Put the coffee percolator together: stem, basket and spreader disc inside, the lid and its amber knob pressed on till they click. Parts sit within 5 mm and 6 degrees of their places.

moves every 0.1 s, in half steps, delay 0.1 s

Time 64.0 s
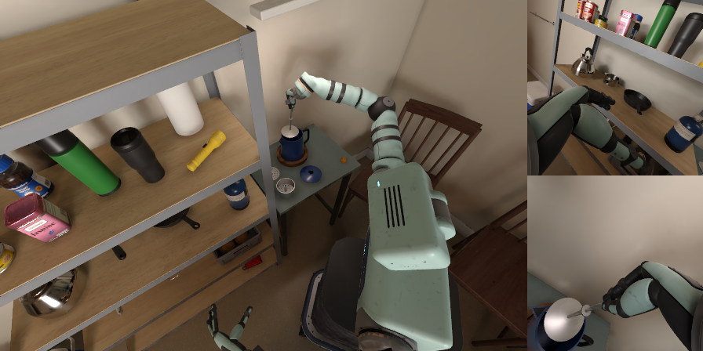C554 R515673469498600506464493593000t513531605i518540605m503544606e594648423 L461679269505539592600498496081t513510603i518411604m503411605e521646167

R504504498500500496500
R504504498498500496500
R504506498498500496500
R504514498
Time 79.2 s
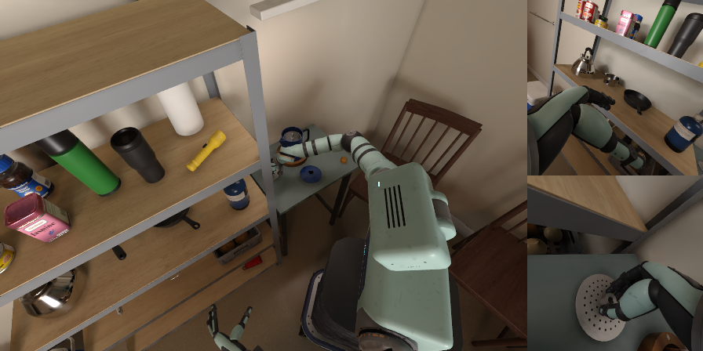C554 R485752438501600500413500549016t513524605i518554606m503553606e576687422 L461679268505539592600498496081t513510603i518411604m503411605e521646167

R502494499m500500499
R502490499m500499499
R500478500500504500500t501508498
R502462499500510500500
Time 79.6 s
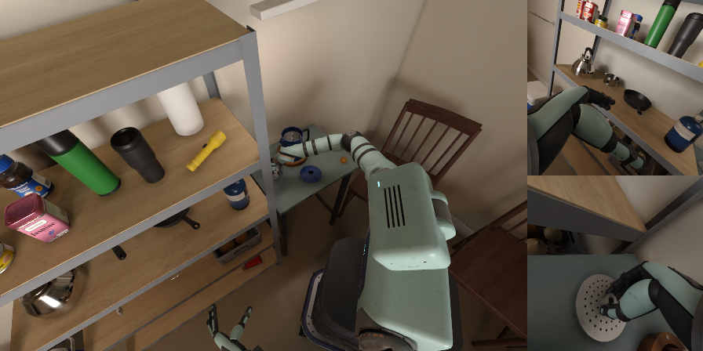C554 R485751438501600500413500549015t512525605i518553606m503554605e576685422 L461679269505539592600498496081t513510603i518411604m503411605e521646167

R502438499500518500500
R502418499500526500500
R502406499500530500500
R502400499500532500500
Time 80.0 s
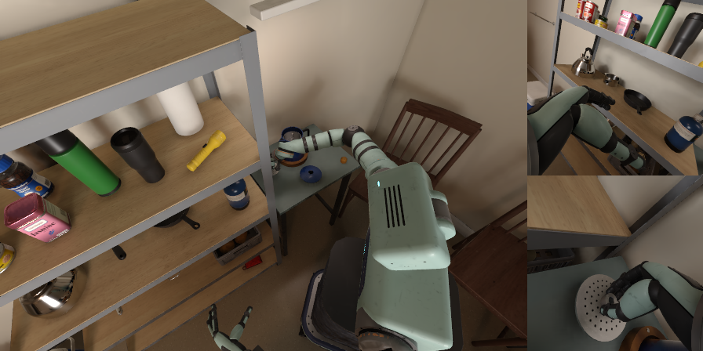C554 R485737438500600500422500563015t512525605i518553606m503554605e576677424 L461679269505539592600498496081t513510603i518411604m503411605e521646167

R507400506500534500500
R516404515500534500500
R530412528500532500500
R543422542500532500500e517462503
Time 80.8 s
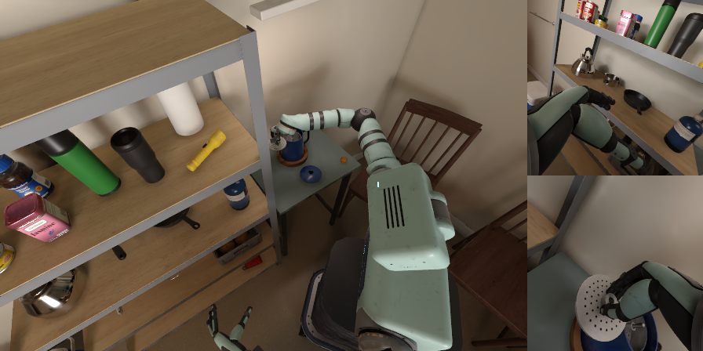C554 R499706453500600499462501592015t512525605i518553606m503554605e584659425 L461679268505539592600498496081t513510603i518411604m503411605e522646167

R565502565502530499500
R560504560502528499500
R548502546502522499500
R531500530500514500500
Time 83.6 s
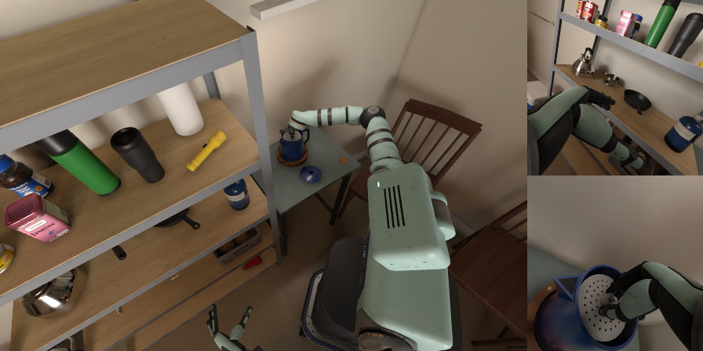C554 R515715469500600500488500599019t512524606i518554606m503555605e590659425 L461679269505539592600498496081t513510603i518411604m503411605e521646167

R514436483t500494499i500506499m500506500
R526426466498502501500t500490499i500510499m500511500
R547446444496506500500t500486499i500513499m500515500
R561478426494510501500t500484500i500516500m500517500
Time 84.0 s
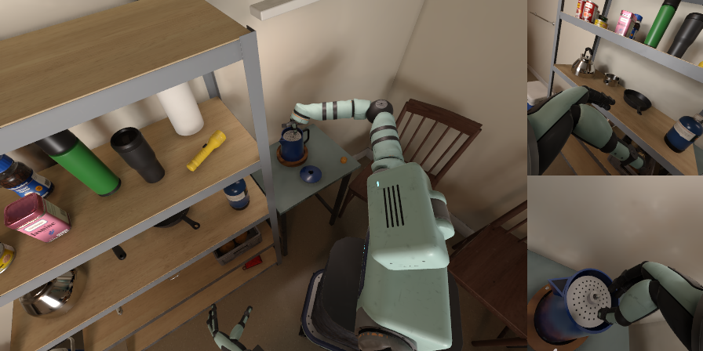C554 R521703462500600499490501600037t512515605i518564605m503565605e597648423 L461679269505539592600498496081t513510603i518411604m503411605e522646167

R566512422492512501500t500486500i500514500m500514500
R561540426491510500500m500508500
R551564439491510500500m500503500
R540584453491512500500
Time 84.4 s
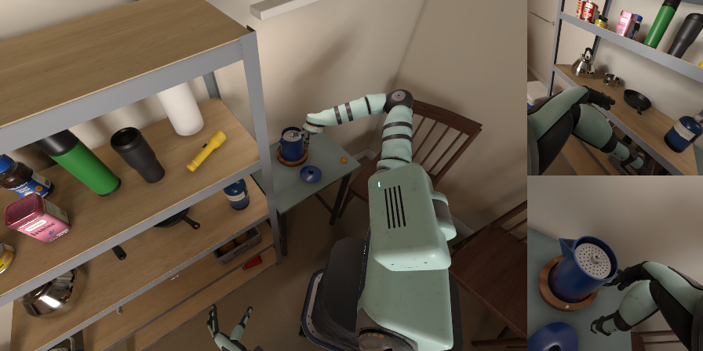C554 R533711446499600494498506600063t512502605i518577605m503578605e604637417 L461679268505539592600498496081t513510603i518411604m503411605e521646167

R529596467491512500500
R520600480492510501500
R512600488492510501500
R507594492494510501500
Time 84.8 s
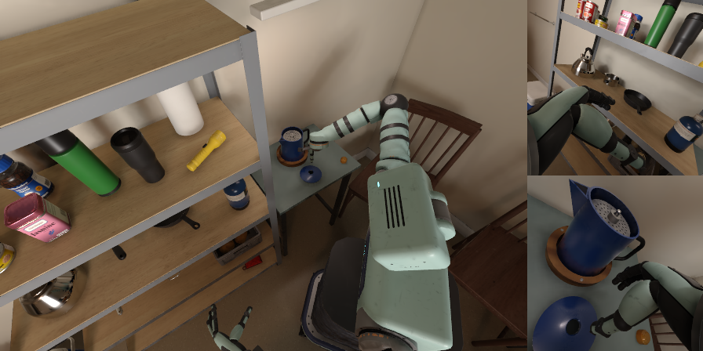C554 R538733441498599488507512599064t512501605i518577605m503578605e601647421 L461679269505539592600498496081t513510603i518411604m503411605e521646167

R505572496496506500500
R504548498498504501500
R502520499
hold
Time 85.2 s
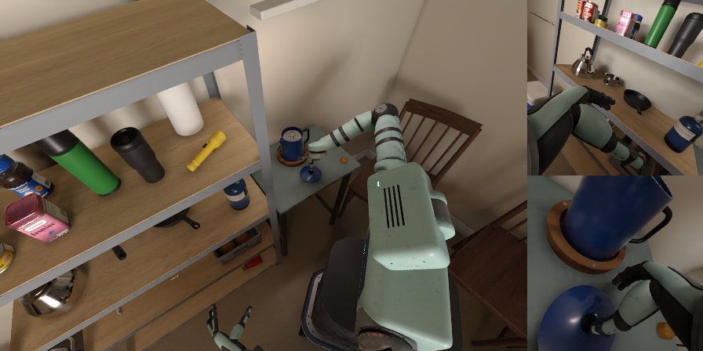C554 R538745441497599486510514599064t512501605i518577605m503578605e599656423 L461679269505539592600498496081t513510603i518411604m503411605e521646167

R502496499500500500500
hold
R500498500t500501500i500497500m500497500
R501506502t500504500i500495500m500495500
R502516504
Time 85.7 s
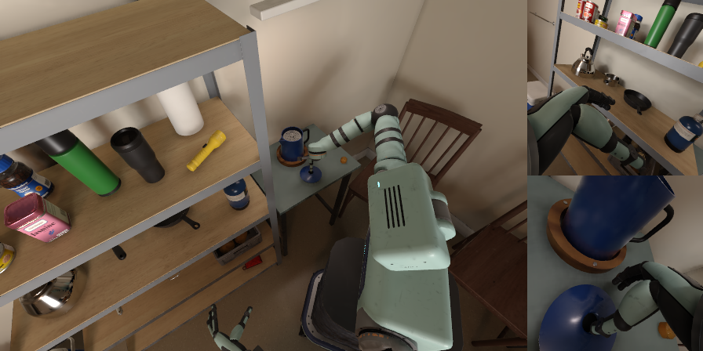C554 R538745441497599486510514598063t512501605i518576605m503577605e599657423 L461679268505539592600498496081t513510603i518411604m503411605e521646167

R503522503i500495500m500495500
R503524501t500503500i500495500m500495500
R502522499t500503500i500495500m500495500
R502518499t500504500i500495500m500495500
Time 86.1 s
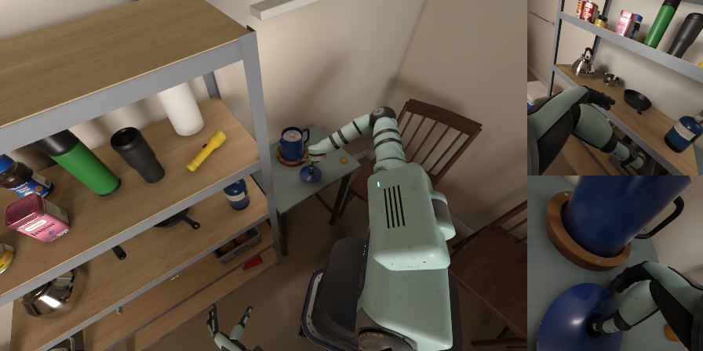C554 R538751441497599486510514598052t512505605i518570605m503571606e598661424 L461679269505539592600498496081t513510603i518411604m503411605e521646167

R502508499i500495500m500495500
Rt500504500i500495500m500495500
Rt500504500i500495500m500494500
Rt500504500i500495500m500494500
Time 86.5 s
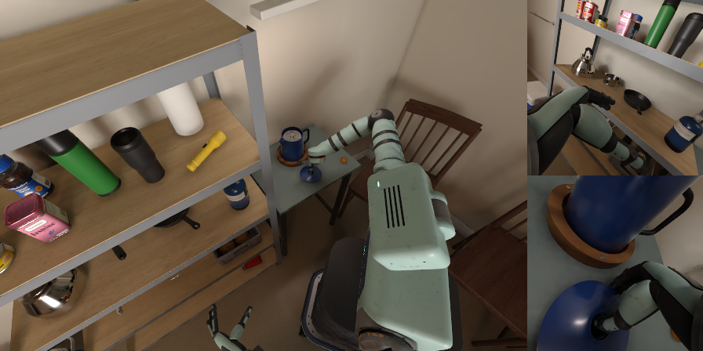C554 R538753441497599486510514598043t512509605i518564605m503565606e598663424 L461679269505539592600498496081t513510603i518411604m503411605e521646167

Rt500499500i500495500m500499500
Rt500502500i500499500m500499500
Rt500507499i499497499m500498499
Rt501510499i499497499
Rm500497499
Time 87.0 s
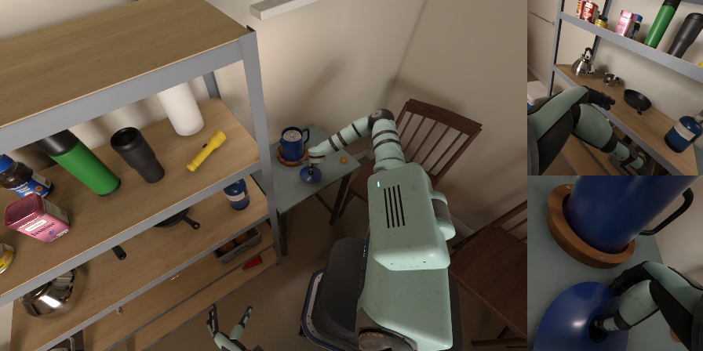C554 R538753441497599486510514598040t512510605i518562605m503563606e598663424 L461679269505539592600498496081t513510603i518411604m503411605e521646167

Rt501509499i500494499m501495499
R500490500
R502474499t500508499
R501456497
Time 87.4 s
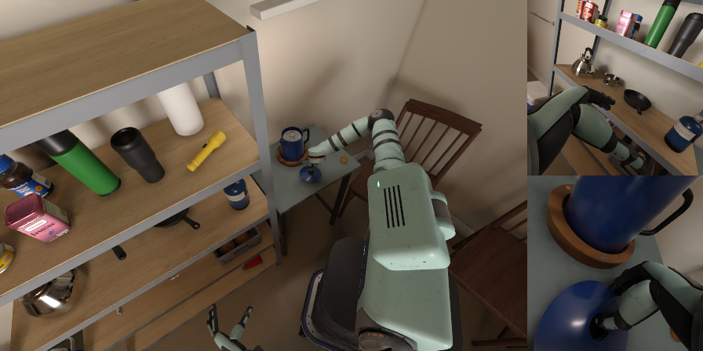C554 R538752442497599486510514599039t513511604i518562605m504563606e599661424 L461679269505539592600498496081t513510603i518411604m503411605e521646167

R501430497
R502406499
R501394502
R498390505
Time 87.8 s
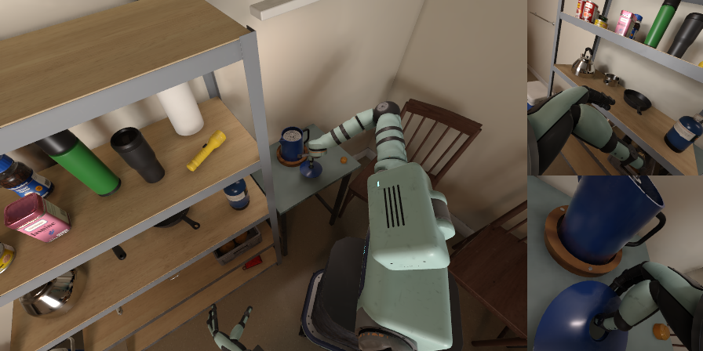C554 R538735442497599487510514599039t513510604i518561605m504563606e601647421 L461679269505539592600498496081t513510603i518411604m503411605e521646167

R491392515
R482398532
R469416553
R460436571
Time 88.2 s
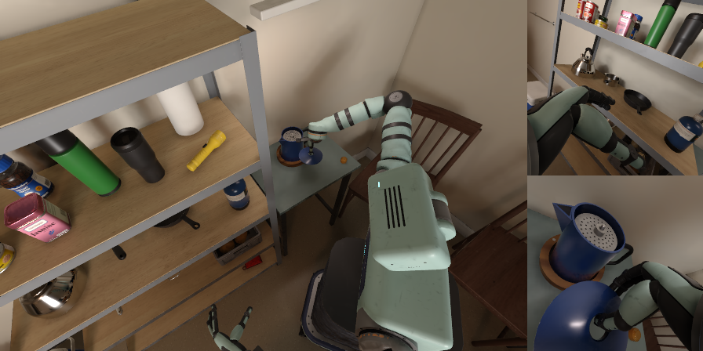C554 R535713447497599487510514599039t513510604i518561605m504563606e603640419 L461679268505539592600498496081t513510603i518411604m503411605e521646167

R452462583
R448484589
R448500589
R451506581
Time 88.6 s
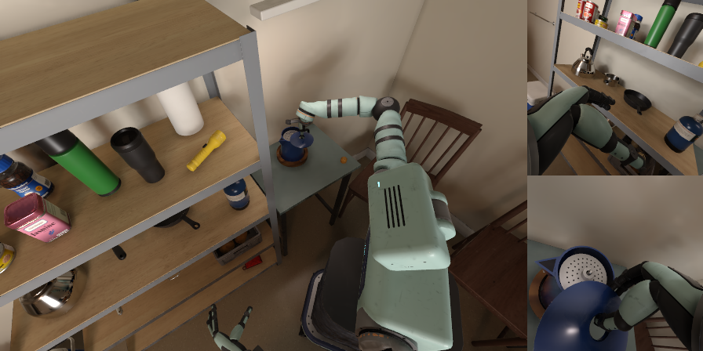C554 R524706465497599485510515598039t513510604i518561605m504563606e592654424 L461679269505539592600498496081t513510603i518411604m503411605e521646167

R462506561
R474502540
R489498520
hold
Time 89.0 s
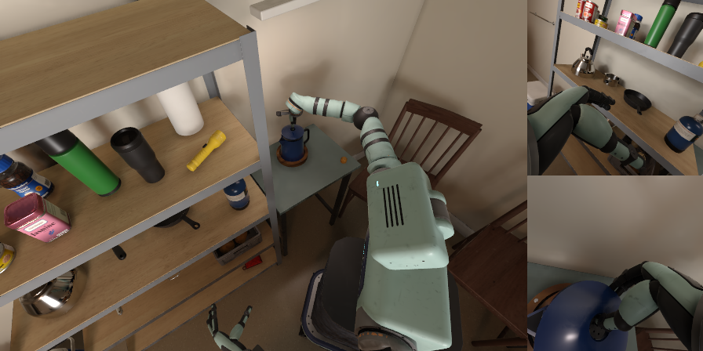C554 R517708478497599485510515598039t513510604i518561605m504563606e582661425 L460679269505539592600498496081t513510603i518411604m503411605e522646167

R502498499
hold
hold
R502504499
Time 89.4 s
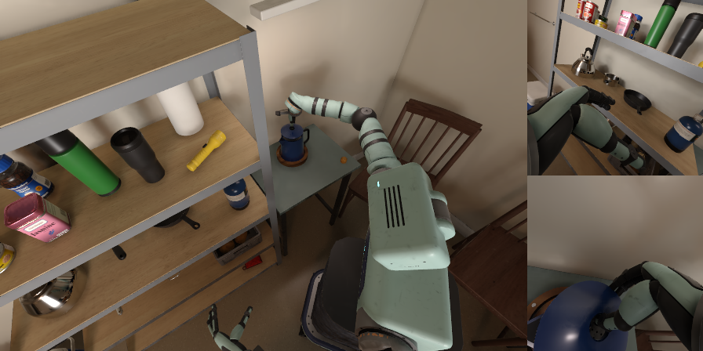C554 R516708478497599486510514598039t513510604i518561605m504563606e582661425 L461679269505539592600498496081t513510603i518411604m503411605e522646167

R504510500502500499500
R504512500
R504512498
R502510499
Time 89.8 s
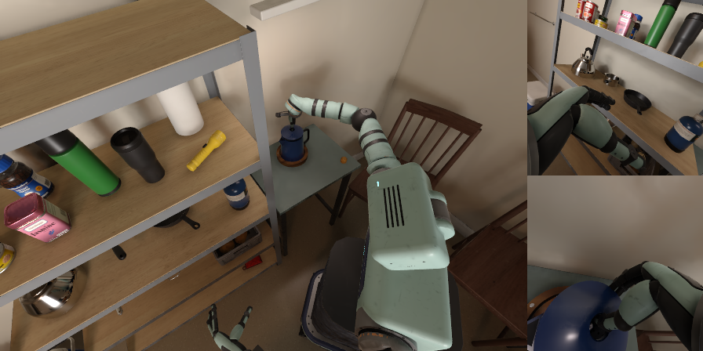C554 R517711478497599487510513599039t513510604i518561605m504563606e582662425 L461679269505539592600498496081t513510603i518411604m503411605e522646167

R502508499
R504504498
hold
R501498497
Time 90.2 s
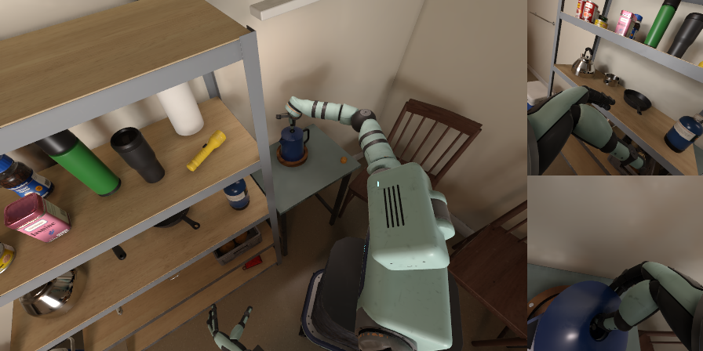C554 R517713479497599487510513599039t513511604i518561605m504563606e582663425 L461679269505539592600498496081t513510603i518411604m503411605e522646167

hold
Rt499507500i500496500m500497499
Rt500502500i500499500m500499500
Rt500499500i500501500m500501500
Rt500499500i500501500m500501500
Rt500498500i500502500m500502500
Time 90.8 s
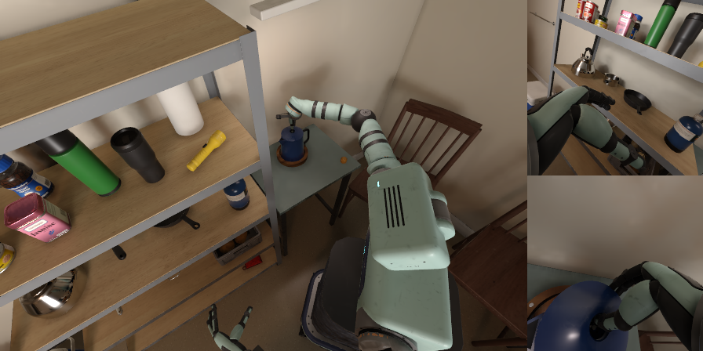C554 R517713479497599487510513599042t513509604i518563605m504564606e582663425 L461679269505539592600498496081t513510603i518411604m503411605e521646167

R502496499t500497500i500502500m500502500
R502494499t500494500i500508500m500507500
R501484497504500500500t500491500i500511500m500510500
R502472495508502499500t500493500
R502464486510502498500t500497500
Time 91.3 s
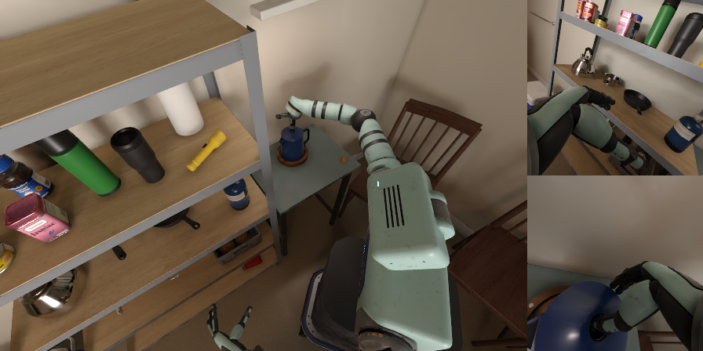C554 R517711478498599489510511599056t513503604i518572606m504572606e583661425 L461679269505539592600498496081t513510603i518411604m503411605e522646167

R500466476513500499500t500502500
R498480461514500498500
R496496453514500496500
R497508464i499500500
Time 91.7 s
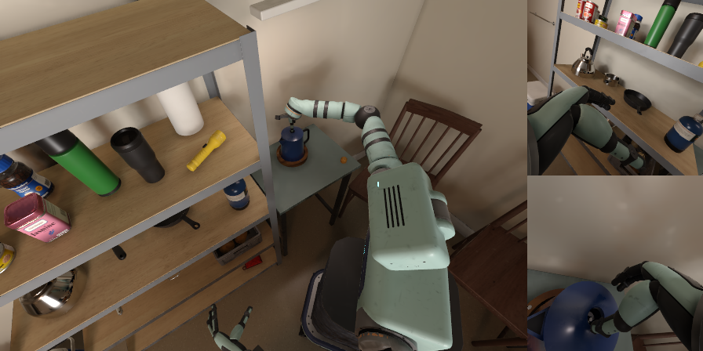C554 R516706473499600499511501599059t513503604i518575605m504575606e586658425 L461679269505539592600498496081t513510603i518411604m503411605e522646167

R498516481502500499500t500501500
R499520494
R502518499
R502522499
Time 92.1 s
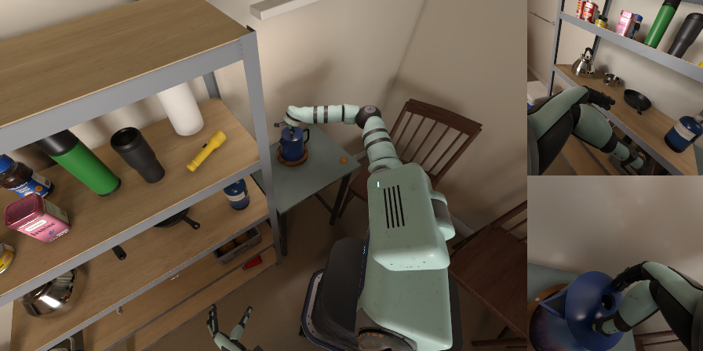C554 R516709469500600502511498599059t513503604i517575605m503575605e586659425 L461679268505539592600498496081t513510603i518411604m503411605e521646167

R502526499m500499500
R503528501
R502528504m500498501
R502526504i500499500m500497502
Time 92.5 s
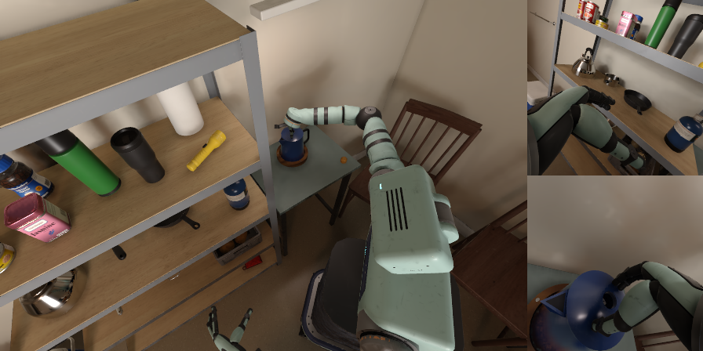C554 R516710469500600503511497599060t513504604i517576605m504577604e585660425 L461679267505539592600498496081t513510603i518411604m503411605e521646167

R502520504
R501510502i501498500
R501496502m500497503
R503482501t500501500m500497502
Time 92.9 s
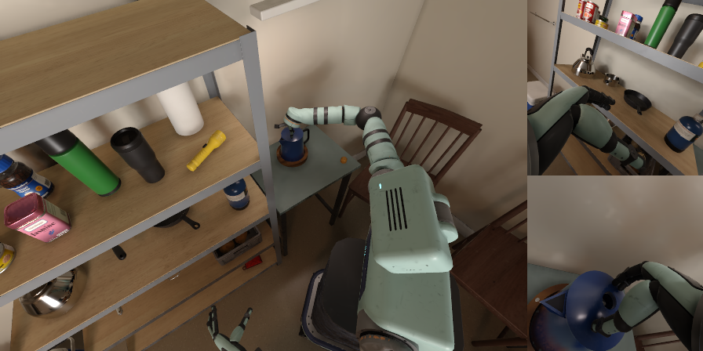C554 R516710469500600503511497599059t513503604i518575605m503576605e585659425 L461679268505539592600498496081t513510603i518411604m503411605e521646167

R503468501498500501500
R504470498i499501500m500499500
Rm500501499
hold
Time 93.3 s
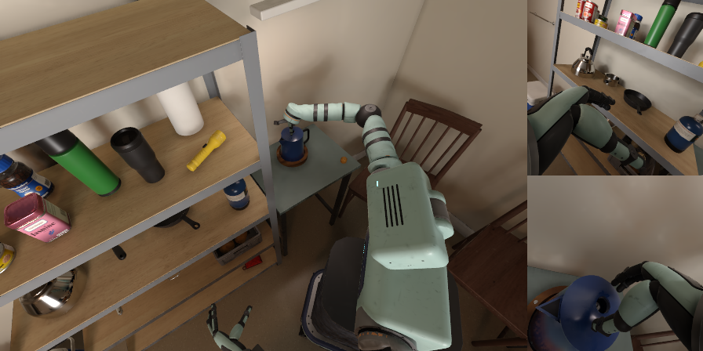C554 R516705469500600502511498599057t513504604i518574605m503573606e586657425 L461679269505539592600498496081t513510603i518411604m503411605e522646167

hold
hold
hold
R505480498503506501500
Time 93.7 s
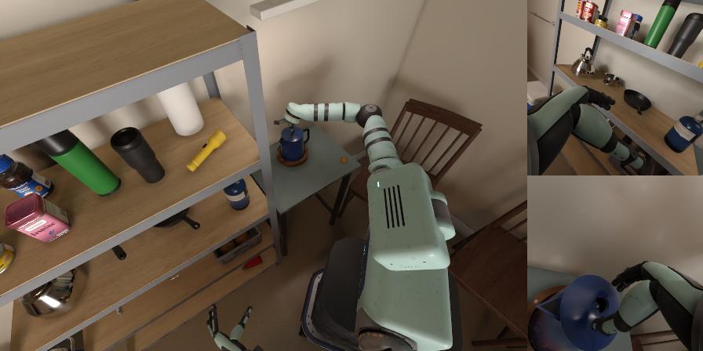C554 R516705469500600501511499599057t513504604i517575605m503574605e586657425 L461679269505539592600498496081t513510603i518411604m503411605e521646167

R515464493506514504500
R537458485510524507500
R558462478510530508500
R572474476510532508500
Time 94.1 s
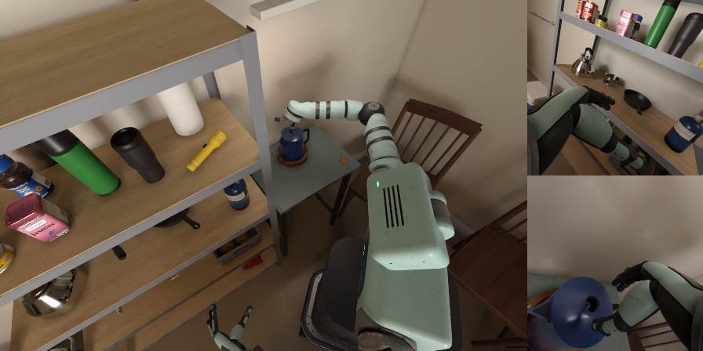C554 R521699467497600507524494597057t513504604i517575605m503574605e591651424 L461679269505539592600498496081t513510603i518411604m503411605e522646167

R581486474510532508500
R582494472510534508500
R580498472510534508500
R580498472510534508500
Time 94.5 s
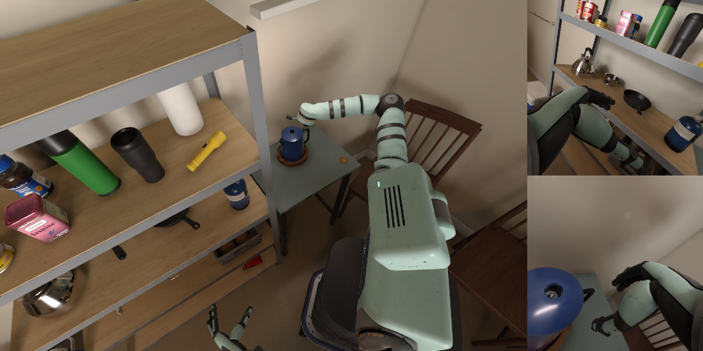C554 R537696462493598517548488587057t513504604i517575605m503574605e602639419 L461679269505539592600498496081t513510603i518411604m503411605e521646167

R582498472510534508500
R582498472512534508500
R582498472511534506500
R580498472510534507500
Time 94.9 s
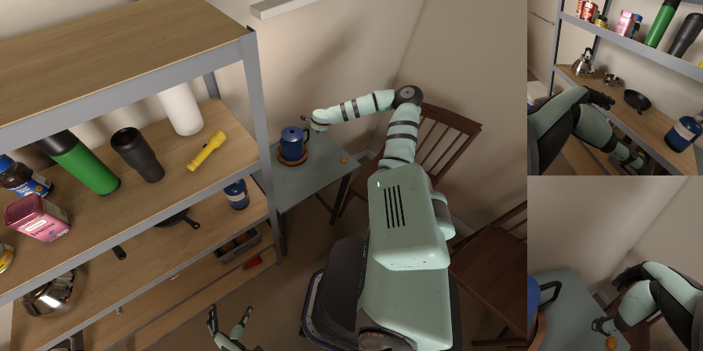C554 R555696456492596528569485571057t513504604i517575605m503574605e609628411 L461679268505539592600498496081t513510603i518411604m503411605e521646167

R580500472510534508500
R580504472510534508500
R578508473510534508500e525482473
R572526476510534508500
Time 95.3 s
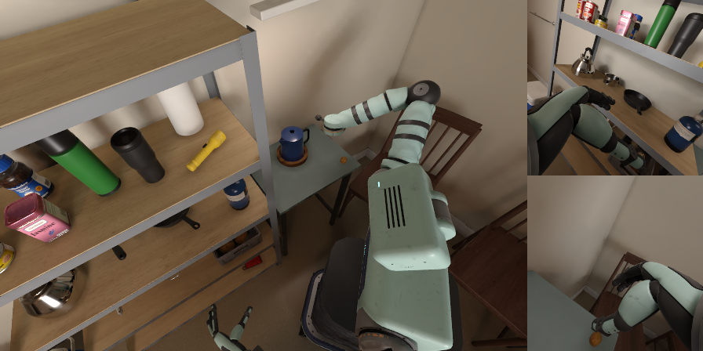C554 R572697451494592538585485550057t513504604i517575605m503574605e615622404 L461679268505539592600498496081t513510603i518411604m503411605e521646167

R561544479510534508500
R540562486510534508500
R521574493512534508500
R509580496512532508500
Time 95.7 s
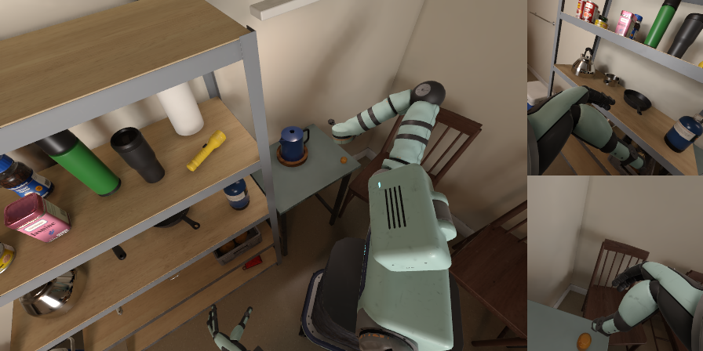C554 R583708447499588547596488526057t513504604i517575605m503574605e612627409 L461679268505539592600498496081t513510603i518411604m503411605e521646167

R503580497510532508500
R501578497510534508500
R501578497510534508500
R500578496510532508500
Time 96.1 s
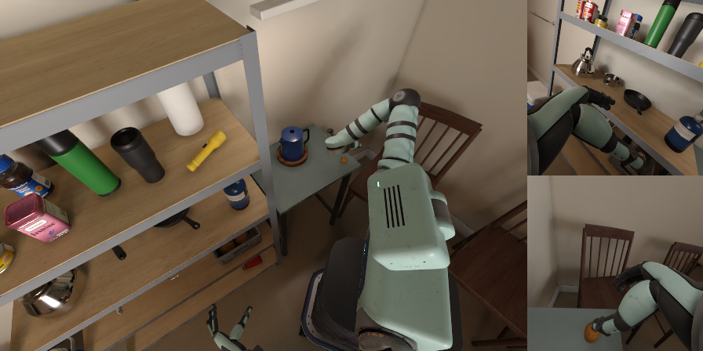C554 R583726447506584554600493500057t513504604i517575605m503574605e605642419 L461679269505539592600498496081t513510603i518411604m503411605e521646167

R498576496510530508500
R499560498510524507500
R501542497507518506500
R501520497
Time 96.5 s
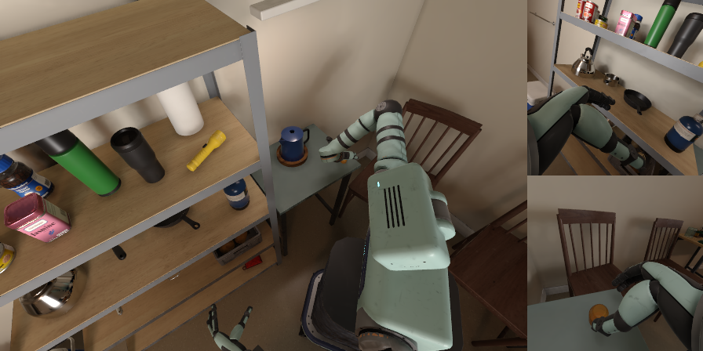C554 R583742447514580558598499479057t513504604i517575605m503574605e600654423 L461679269505539592600498496081t513510603i518411604m503411605e521646167

R502502499501502502500
R502496499
hold
R502500499t500503500i500497500m500497500
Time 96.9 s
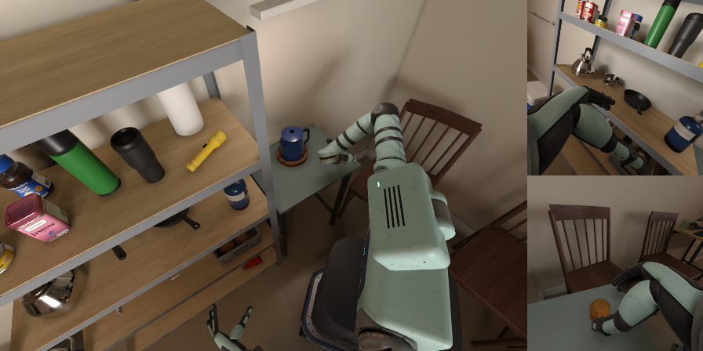C554 R583743447514580558597500476057t513504604i517575605m503574605e599655423 L461679268505539592600498496081t513510603i518411604m503411605e521646167

R502510505t500506500i500495500m500495500
R503522512
R504526514t500505500i500495500m500495500
R503524512t500505500i500495500m500495500
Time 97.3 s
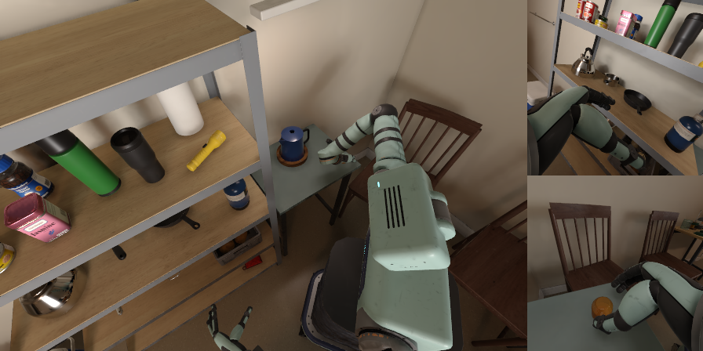C554 R583747449514580558597500476048t513509604i517570605m503570605e598658424 L461679268505539592600498496081t513510603i518411604m503411605e521646167

R502514505i500495500m500495500
Rt500504500i500495500m500495500
Rt500504500i500495500m500495500
Rt500504500i500495500m500495500
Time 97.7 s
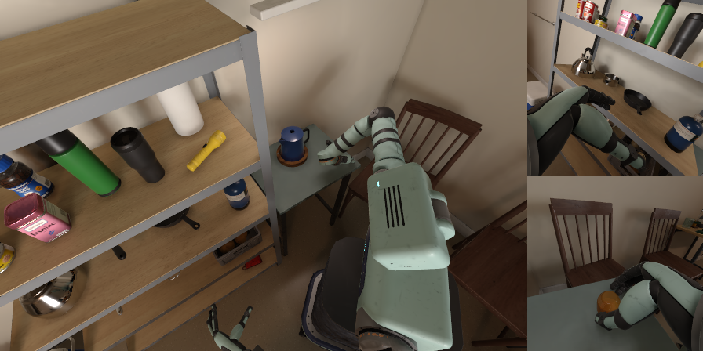C554 R584750450514580558597500476038t513514604i517565605m503564605e598660424 L461679269505539592600498496081t513510603i518411604m503411605e521646167

Rt500504500i500495500m500495500
R500498500t500504500i500495500m500494500
Rt500504500i500495500m500494500
Rt499500500i500499500m500499500
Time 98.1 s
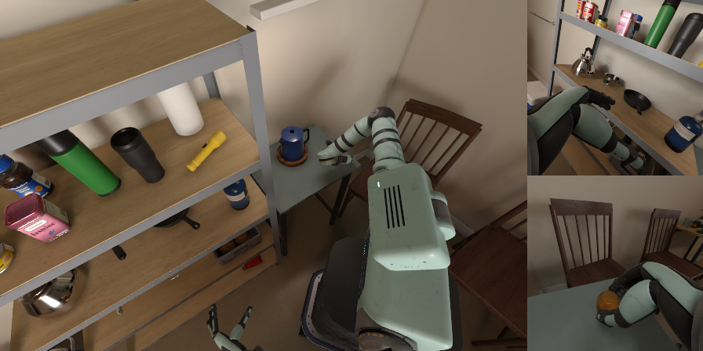C554 R584750450514580558597500476030t513517604i517560605m503559606e598660424 L461679269505539592600498496081t513510603i518411604m503411605e521646167

R502494499t500505499i500498499m500499499
R502480499500492500500
R502462499500484500500t501507499i500496499m500497499
R504438498500476500500
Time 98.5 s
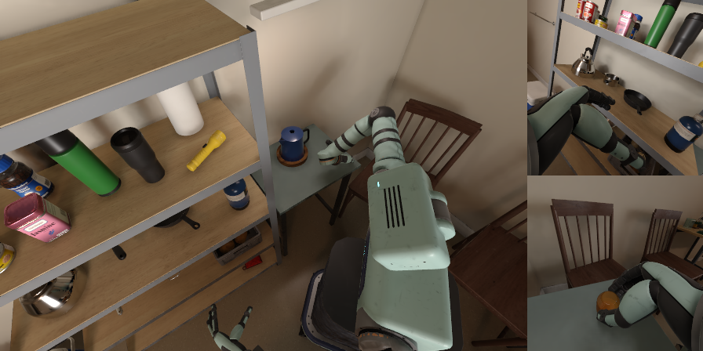C554 R583747450512580559598500480029t513517604i517559605m503559605e600656423 L461679269505539592600498496081t513510603i518411604m503411605e521646167

R502420499500468500500
R498414501500464500500
R492414501500464500500
R483416506500464500500
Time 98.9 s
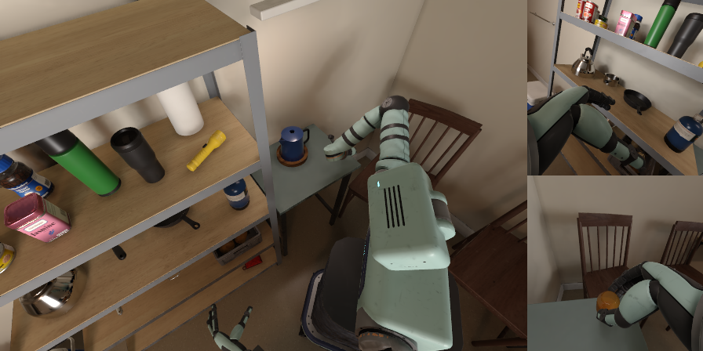C554 R583731450497580560600500505028t513517604i517559605m503558605e606639417 L461679268505539592600498496081t513510603i518411604m503411605e521646167

R476420509502464499500e532442464
R466424511501464502500
R456430514501464502500
R448438515500464500500
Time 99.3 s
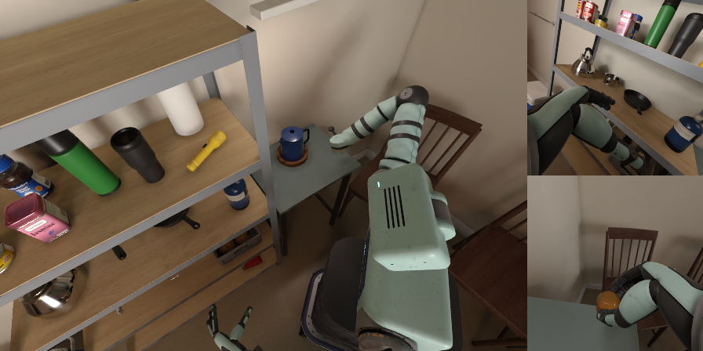C554 R575714452481580557595500532028t513517604i517559605m503558605e612628410 L461679268505539592600498496081t513510603i518411604m503411605e521646167

R440448518500464500500
R433458522500464500500
R429468523501464502500
R425478523501462502500
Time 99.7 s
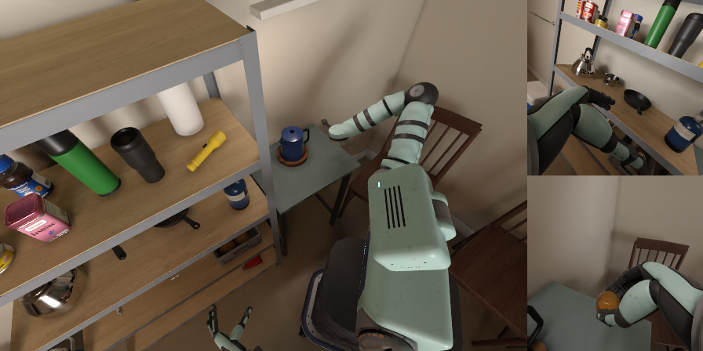C554 R561704457467580549583500556028t513517604i517559605m503558605e613626408 L461679268505539592600498496081t513510603i518411604m503411605e521646167

R422484522501462502500
R422490522501464502500
R423496524501464502500
R423498524500464500500
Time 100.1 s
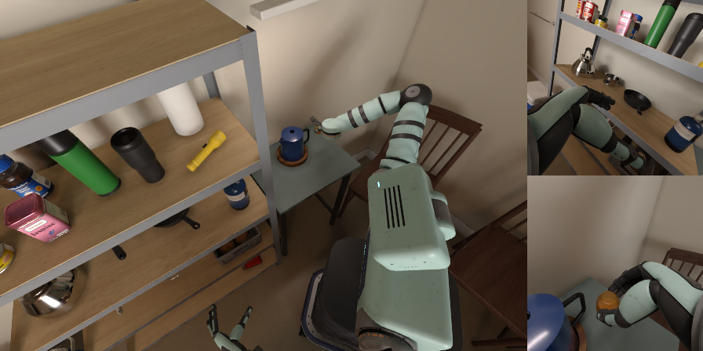C554 R543701462454580538564500577028t513517604i517559605m503558605e610631413 L461679268505539592600498496081t513510603i518411604m503411605e521646167

R420498523500462500500
R420500523501462502500
R425500523501466502500
R440500518499472503500
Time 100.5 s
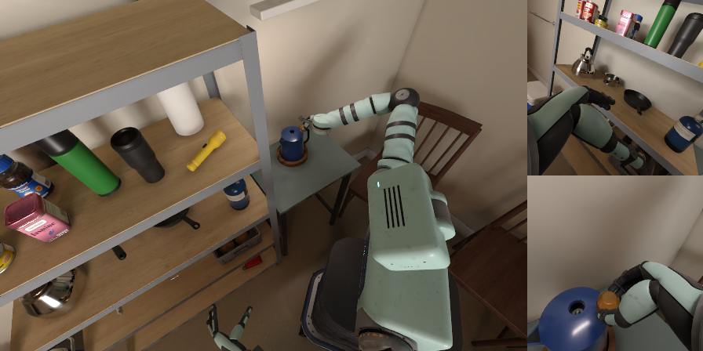C554 R525701467446580524540500592028t513517604i517559605m503558605e604638418 L461679269505539592600498496081t513510603i518411604m503411605e521646167

R457498513501480502500
R478498505501490502500
hold
hold
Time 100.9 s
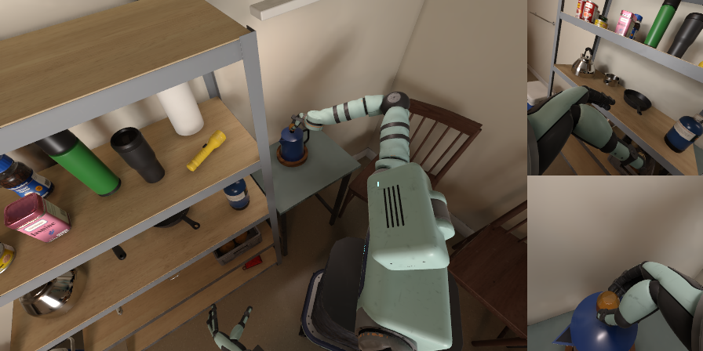C554 R517701469443580517528500596028t513517604i517559605m503558605e602641419 L461679269505539592600498496081t513510603i518411604m503411605e521646167

Rt499506499
hold
hold
hold
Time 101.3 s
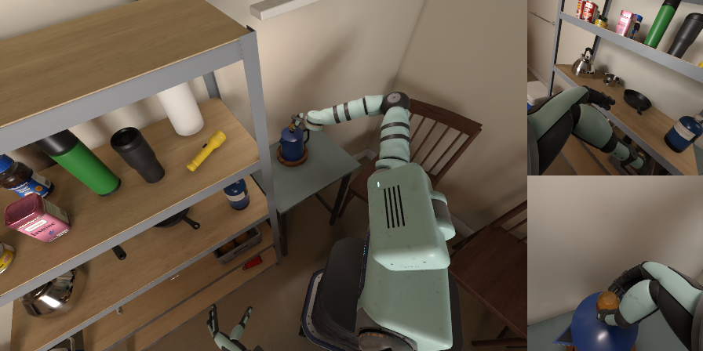C554 R517701469442580517528500596028t512517604i517559605m503558606e602641419 L461679269505539592600498496081t513510603i518411604m503411605e521646167

hold
R504498498
hold
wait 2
R500502500498500496500
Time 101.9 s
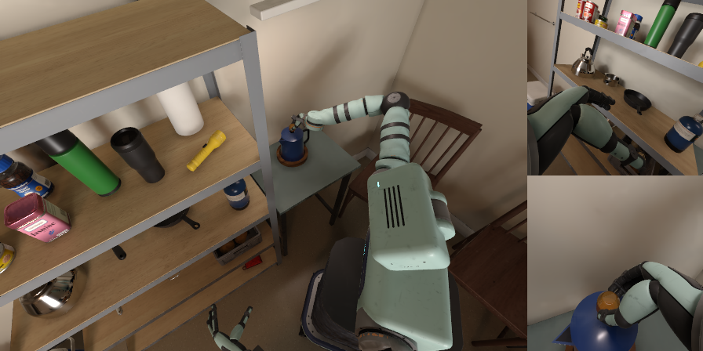C554 R517702469442580517528500596028t512517604i517559605m503558606e602641419 L461679269505539592600498496081t513510603i518411604m503411605e521646167

R500508500497500493500
R500510500
R500510500
R502510499
